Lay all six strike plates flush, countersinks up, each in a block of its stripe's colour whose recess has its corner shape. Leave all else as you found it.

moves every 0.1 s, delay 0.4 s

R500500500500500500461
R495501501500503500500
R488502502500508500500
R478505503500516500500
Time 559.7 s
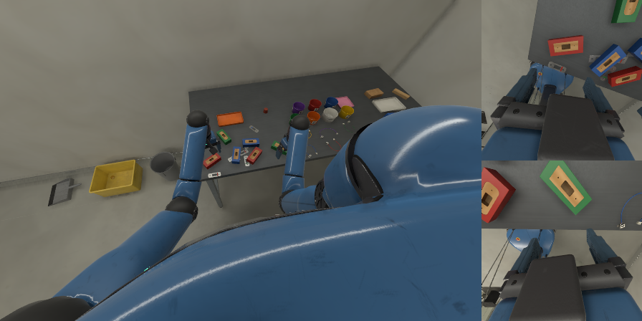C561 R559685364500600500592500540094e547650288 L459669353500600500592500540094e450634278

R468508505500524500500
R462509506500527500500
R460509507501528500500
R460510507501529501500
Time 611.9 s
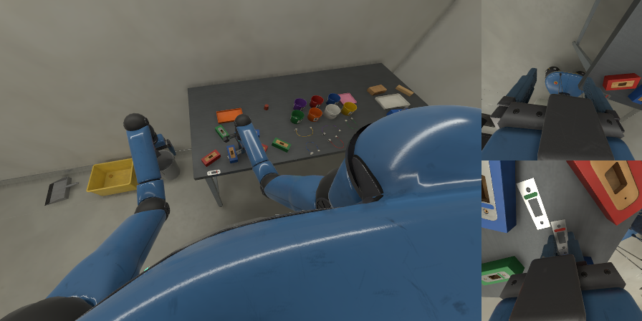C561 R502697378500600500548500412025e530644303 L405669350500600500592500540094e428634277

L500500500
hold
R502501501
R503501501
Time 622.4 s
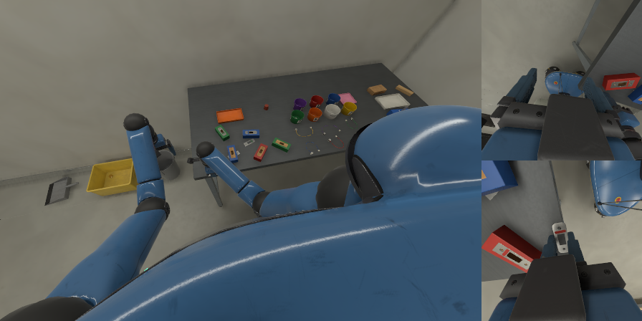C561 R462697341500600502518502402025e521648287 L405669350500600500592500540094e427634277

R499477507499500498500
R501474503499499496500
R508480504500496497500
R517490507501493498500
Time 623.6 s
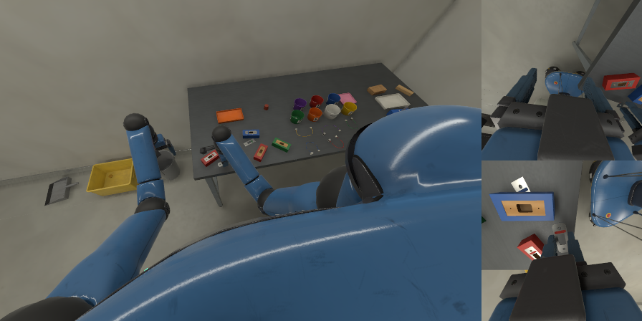C561 R482686352496600499545500411025e528648289 L404669350500600500592500540094e427634277

R544500519501482499500
R544500518501483499500
R542500517501483499500
R538501516501484499500
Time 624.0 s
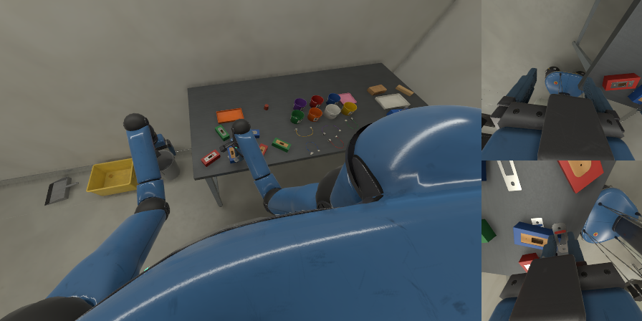C561 R502686360498600499568501427025e534649291 L405669350500600500592500540094e428634277

R527503512501489499500
R516505507500493499500
R507504503
R502501501
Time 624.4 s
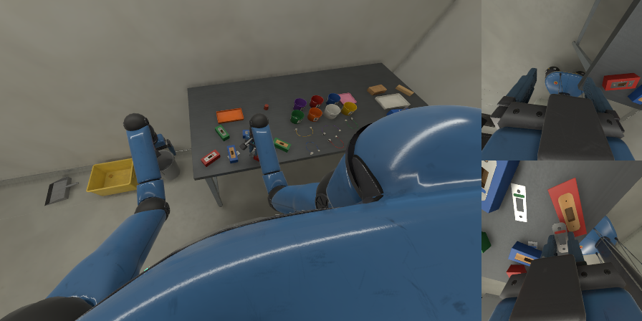C561 R521686368499600500585501447025e538648294 L405669350500600500592500540094e427634277

R500500500501500499500
hold
hold
R500503500
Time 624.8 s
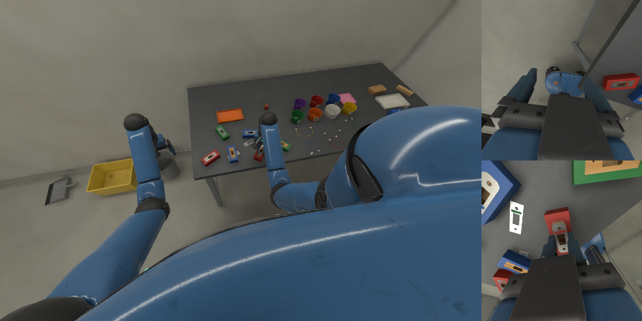C561 R527688371499600499589500455025e539648295 L405669350500600500592500540094e427634277

R501505500500501500500
R501504499
R500503499500500500505
hold
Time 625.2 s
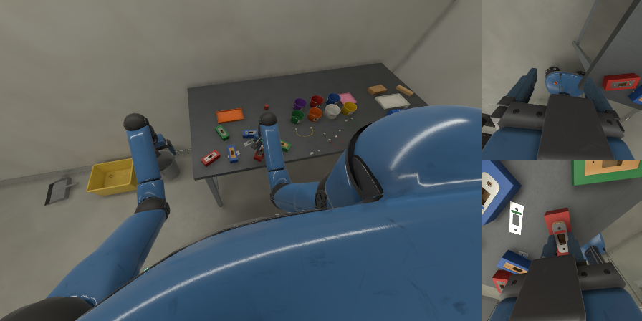C561 R527688371500600500590500455025e539648294 L405669350500600500592500540094e427634277

hold
hold
hold
hold
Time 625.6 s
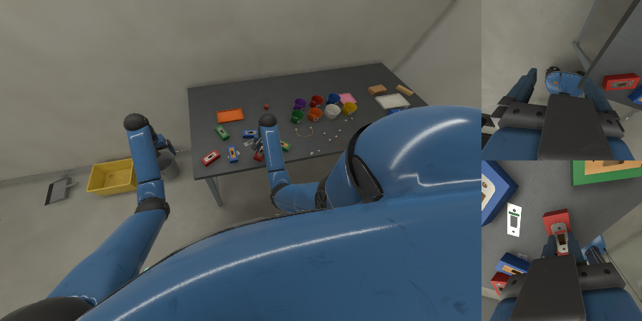C561 R527690371500600500589500455025e539648294 L405669350500600500592500540094e427634277

R499499501
R497499502
R496500502
R498499503
R504498507
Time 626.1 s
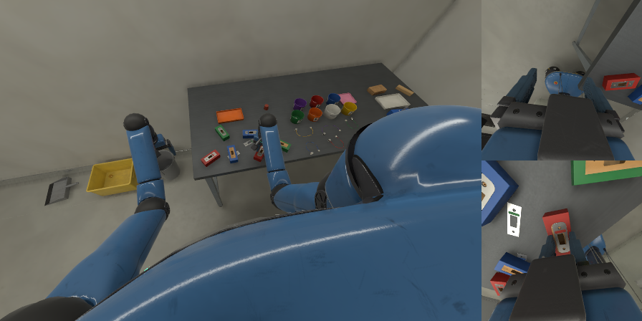C561 R527690371500600500589500455030e539648294 L405669350500600500592500540094e427634277

R510497512500500500479
R515498522
R516499529
R510501520
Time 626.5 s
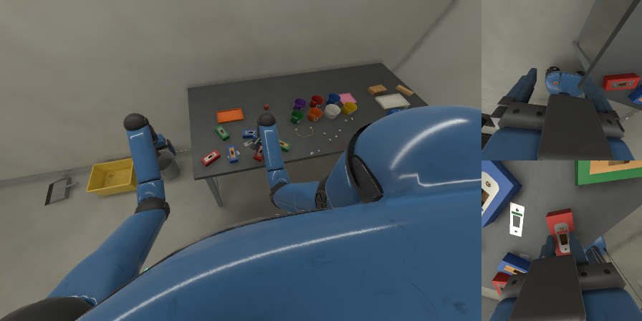C561 R526689373500600500589500455030e539648296 L405669350500600500592500540094e428634277

R504503507
R500502499
R498500497
R498499496
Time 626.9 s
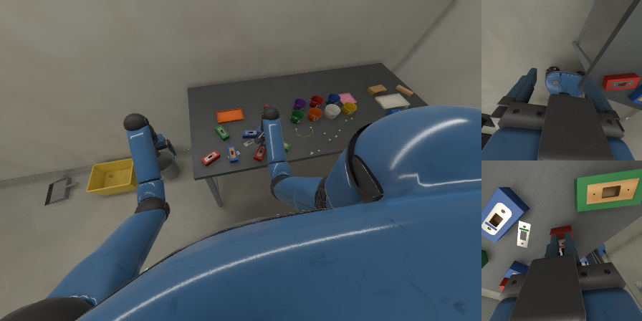C561 R532689383500600500589500455007e540644304 L404669350500600500592500540094e427634277

R499499497
R498500496
R497500495
R498499496
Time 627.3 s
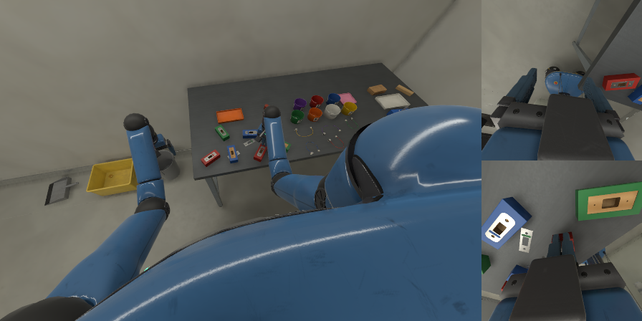C561 R532690383500600500589500455007e540645304 L405669350500600500592500540094e428634277

hold
hold
hold
R500496501500500500524
